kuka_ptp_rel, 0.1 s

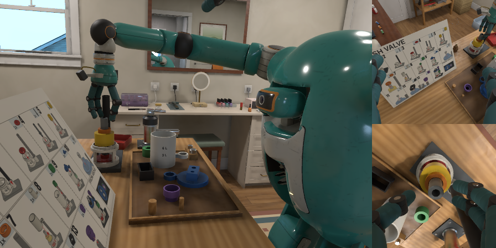R joints 101 53 -77 69 99 -91 84, 587 -211 168, 1 1 -100, 70 -72 0, 49, tips 0 -34 146, 12 33 147, -12 32 147. L joints 56 95 4 126 -78 69 -66, 425 231 425, 70 -45 -56, -57 -82 -4, 126, tips 0 75 145, 12 -74 147, -12 -74 147. Torso joints 468. Base. Camera 495 589 333, -19 -95 -23, -98 18 5

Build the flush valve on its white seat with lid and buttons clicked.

R: PTP_REL {A1 1.60, A2 0.94, A3 0.80, A4 2.40, A5 0.39, A6 -1.45, A7 3.74}
R: GRIP(88.2)
R: SET_thumb({thumb_x 0.0, thumb_y -4.0, thumb_z 0.1})
R: SET_index({index_x 0.0, index_y 4.6, index_z 0.1})
R: SET_middle({middle_x 0.0, middle_y 3.4, middle_z 0.1})
